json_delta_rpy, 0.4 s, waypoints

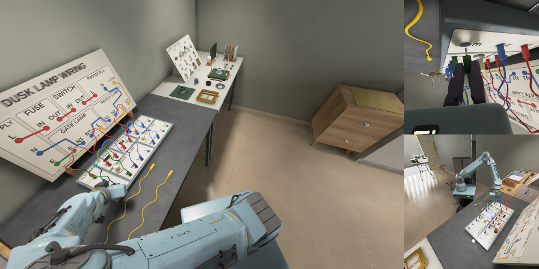R 329 470 72, 66 -5 -75, 8 100 0, 12. Base. Camera 15 165 677, 63 -17 -76, -26 -97 0

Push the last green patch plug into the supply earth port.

{"arm": {"position": {"x": 0.0, "y": 0.4, "z": -10.4}, "grip": 0.00}, "base": {"forward": -0.2, "left": -0.1, "turn_left": 0.0}}
